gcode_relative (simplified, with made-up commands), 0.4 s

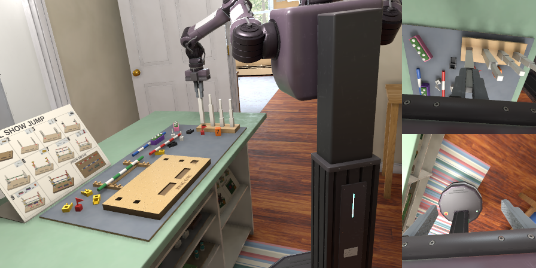R 421 -135 1099, 0 0 -100, 0 -100 0, 110. L 584 329 1005, 0 0 -100, -54 -84 0, 9. Base. Camera -974 511 1379, 93 -10 -34, -15 -98 -11

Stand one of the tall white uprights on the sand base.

T1 G91 G1 X-0.3 Y-0.1 Z0.1
T2 G91 G1 X-71.2 Y45.5 Z26.7 A0.0 B0.0 C0.0 S0.0
